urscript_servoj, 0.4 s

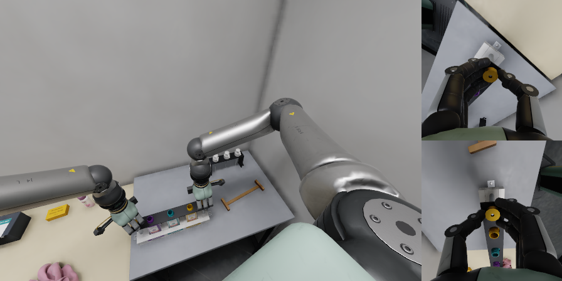R joints 86 41 -111 111 -69 -11 -8, 443 -195 991, -1 0 -100, -98 22 1, 23, tips 0 -20 145, 23 15 146, 0 21 147, -23 14 146. L joints 97 15 -128 95 -53 4 9, 509 90 988, 0 -1 -100, 94 34 0, 22, tips 0 18 145, 23 -12 145, 0 -21 147, -23 -12 145. Torso joints 925. Base. Camera 128 -45 1660, 64 -39 -66, -52 -86 0
servoj([1.4959, 0.7077, -1.9351, 1.9377, -1.2058, -0.1912, -0.1449]) # right
rq_move(209) # right
set_thumb([0.000, -0.020, 0.145]) # right
set_index([0.023, 0.015, 0.146]) # right
set_middle([0.000, 0.021, 0.147]) # right
set_ring([-0.023, 0.014, 0.146]) # right
servoj([1.7008, 0.2645, -2.2407, 1.6525, -0.9221, 0.0768, 0.1507]) # left
rq_move(211) # left
set_thumb([0.000, 0.018, 0.145]) # left
set_index([0.023, -0.012, 0.145]) # left
set_middle([0.000, -0.021, 0.147]) # left
set_ring([-0.023, -0.012, 0.145]) # left
set_torso([0.925])
set_base([0.000, 0.000, 0.0000])

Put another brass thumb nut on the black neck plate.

servoj([1.4292, 0.7247, -1.8454, 1.9274, -1.2639, -0.2201, 0.7379]) # right
rq_move(240) # right
set_thumb([0.000, -0.015, 0.143]) # right
set_index([0.023, 0.015, 0.145]) # right
set_middle([0.000, 0.012, 0.144]) # right
servoj([1.6927, 0.2540, -2.2383, 1.6402, -0.9260, 0.0696, -0.7447]) # left
rq_move(240) # left
set_thumb([0.000, 0.012, 0.143]) # left
set_index([0.023, -0.014, 0.146]) # left
set_middle([0.000, -0.012, 0.145]) # left
set_ring([-0.023, -0.014, 0.146]) # left
set_torso([0.926])
set_base([0.000, 0.000, 0.0004])
